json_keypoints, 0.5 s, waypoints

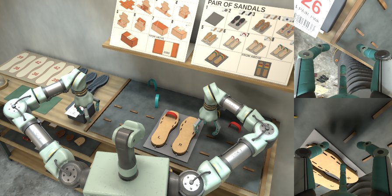R 467 -301 70, 0 1 -100, -100 1 0, 80, tips 0 -48 147, 42 24 146, -41 24 146. L 453 297 125, 8 -7 -99, 73 -67 10, 77, tips 0 47 146, 40 -23 147, -40 -23 147. Base. Camera -485 -149 1076, 75 11 -65, 13 -99 -2
{"right": {"points": [466.9, -302.7, 189.8, 516.7, -301.9, 69.6, 416.4, -300.7, 70.0], "thumb": [0.0, -48.4, 146.6], "index": [41.6, 24.2, 146.4], "middle": [-41.5, 24.1, 146.3]}, "left": {"points": [443.7, 305.6, 244.8, 488.6, 264.9, 130.4, 417.3, 330.0, 120.5], "thumb": [0.0, 46.9, 146.4], "index": [40.4, -23.1, 146.7], "middle": [-39.9, -22.9, 146.5]}, "base": [0.0, 0.0, 0.000]}

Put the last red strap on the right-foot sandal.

{"right": {"points": [492.7, -434.9, 173.2, 539.7, -417.2, 53.1, 445.2, -452.5, 53.3], "thumb": [0.0, -48.7, 146.6], "index": [41.7, 24.4, 146.4], "middle": [-42.5, 24.1, 146.3]}, "left": {"points": [443.8, 305.4, 244.8, 488.6, 264.8, 130.3, 417.4, 329.8, 120.4], "index": [40.1, -22.9, 146.7], "middle": [-39.8, -23.5, 146.6]}, "base": [-0.1, 0.1, 0.000]}
